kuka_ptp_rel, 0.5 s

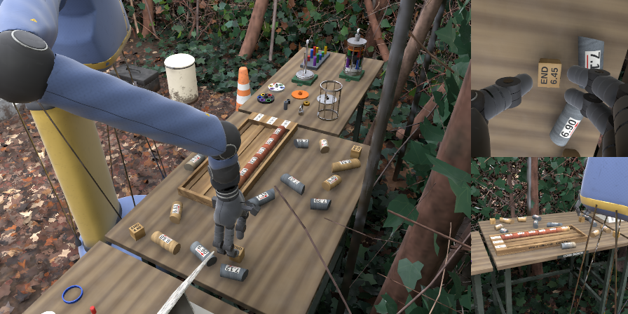R joints 88 77 -124 101 -52 -11 -133, 567 -654 71, 7 -3 -100, -43 -90 0, 39, tips 0 -32 176, 15 30 178, -15 30 178. Torso joints 863. Base. Camera 605 -1410 953, -3 79 -61, 100 1 -4

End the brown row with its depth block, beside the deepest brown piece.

PTP_REL {A1 -3.34, A2 -1.73, A3 -0.39, A4 -1.99, A5 3.71, A6 -0.19, A7 -0.33}
GRIP(44.4)
SET_thumb({thumb_x 0.0, thumb_y -1.0, thumb_z 0.0})
SET_index({index_x 0.0, index_y 1.0, index_z 0.0})
SET_middle({middle_x 0.0, middle_y 1.0, middle_z 0.0})
